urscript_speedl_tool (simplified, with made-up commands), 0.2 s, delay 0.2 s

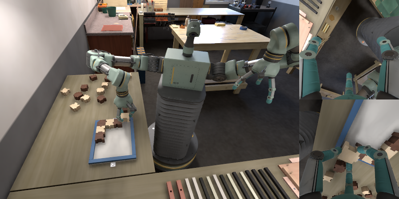R -121 622 597, 0 100 -1, -99 0 -10, 46, tips 0 -29 146, 28 16 147, -28 16 146. L 491 412 575, 0 100 0, -98 0 21, 142, tips 0 82 147, 71 -41 147, -71 -41 147. Base. Camera 703, 2 64 76, 100 -3 0

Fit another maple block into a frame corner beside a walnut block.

right: speedl(in_tool([0.000, 0.000, 0.002, 0.00, 0.00, 0.00]), a=5)
right: rq_move(199)
right: set_thumb([0.000, 0.000, 0.000])
right: set_index([0.000, 0.000, 0.000])
right: set_middle([0.000, 0.000, 0.000])
left: speedl(in_tool([0.000, 0.000, 0.000, 0.00, 0.00, 0.00]), a=5)
left: rq_move(0)
left: set_thumb([0.000, 0.000, 0.000])
left: set_index([0.000, 0.000, 0.000])
left: set_middle([0.000, 0.000, 0.000])
set_base([0.000, 0.000, 0.00])
